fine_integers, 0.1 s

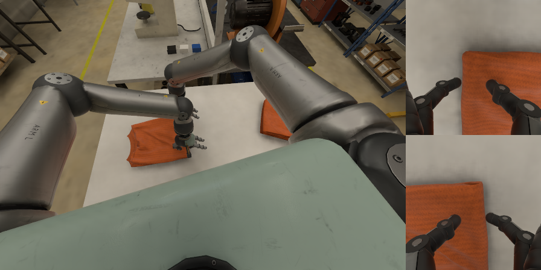R 582 -19 71, 1 9 -100, -10 -99 -9, 36, tips 0 -28 145, 23 102 130, 0 26 146, -23 102 129. L 389 -6 70, 1 8 -100, 9 99 8, 36, tips 0 28 145, 23 -101 131, 0 -26 147, -23 -98 133. Base. Camera 116 -19 740, 42 -13 -90, -29 -96 0
58239,-1896,7105,-30502,1462,-108,3600,0,-2765,14477,2303,10220,12960,0,2606,14606,-2303,10239,12926,38881,-574,6960,1416,31275,1291,3599,0,2800,14524,2303,-10088,13078,0,-2569,14651,-2303,-9774,13342,0,0,0

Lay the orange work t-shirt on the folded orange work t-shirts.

58134,-2525,6597,-30511,1470,-98,3595,0,-2765,14473,2303,10256,12946,0,2642,14615,-2303,10319,12851,38865,-1277,6517,1420,31260,1262,3625,0,2792,14533,2303,-10231,12935,0,-2606,14660,-2303,-10149,12971,-5,-16,1
